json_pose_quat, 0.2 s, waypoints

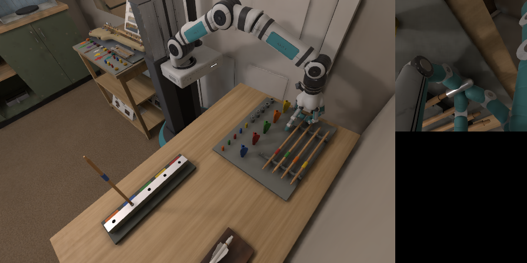R 762 139 21, 14 -1 -99, 98 11 14, 10, tips 0 -13 132, 102 -33 138, 8 11 132, -8 11 133, -101 -33 139. Base. Camera 977 -563 718, -55 34 -76, 63 76 -11
{"arm": {"position": [0.762, 0.139, 0.021], "rotation": [0.055, 0.666, 0.742, 0.042], "gripper": 0.010, "thumb": [0.000, -0.013, 0.132], "index": [0.102, -0.033, 0.138], "middle": [0.008, 0.011, 0.132], "ring": [-0.008, 0.011, 0.133], "little": [-0.101, -0.033, 0.139]}, "base": [0.000, 0.000, 0.000]}

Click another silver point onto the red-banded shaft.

{"arm": {"position": [0.761, 0.137, 0.023], "gripper": 0.007, "thumb": [0.000, -0.011, 0.131], "index": [0.101, -0.033, 0.138], "middle": [0.008, 0.009, 0.131], "ring": [-0.008, 0.009, 0.131]}}
